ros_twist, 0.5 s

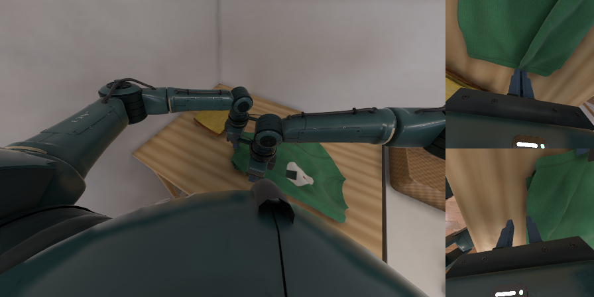R 356 -24 822, -1 0 -100, 100 -9 -1, 26. L 483 60 804, -1 0 -100, -100 8 1, 2. Base. Head 14 53. Camera 102 18 1277, 59 15 -79, 25 -97 0

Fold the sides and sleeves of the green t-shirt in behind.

right_twist: {linear: {x: 0.000, y: 0.000, z: 0.000}, angular: {x: 0.00, y: 0.00, z: 0.00}}
right_gripper: {position: 0.026}
left_twist: {linear: {x: 0.018, y: -0.006, z: 0.003}, angular: {x: 0.00, y: 0.00, z: 0.00}}
left_gripper: {position: 0.000}
cmd_vel: {linear: {x: 0.000, y: 0.000}, angular: {z: 0.000}}
head: {pan: 0.00, tilt: 0.00}
